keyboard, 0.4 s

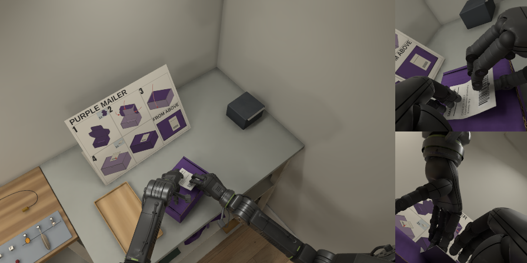R 11 1002 456, -66 56 50, -44 -83 34, 8, tips 12 29 103, 20 49 104, 5 50 104, -9 36 47, -18 35 43. L -44 1012 435, 13 99 -4, -12 -2 -99, 81, tips 13 11 103, 18 -88 105, 4 -89 105, -11 -90 102, -24 -88 85. Base. Camera 1101, 2 83 56, 100 -2 0

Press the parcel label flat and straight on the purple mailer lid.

R> thumb 1 -1 0 middle 0 1 0 L> x1 middle -1 -1 1
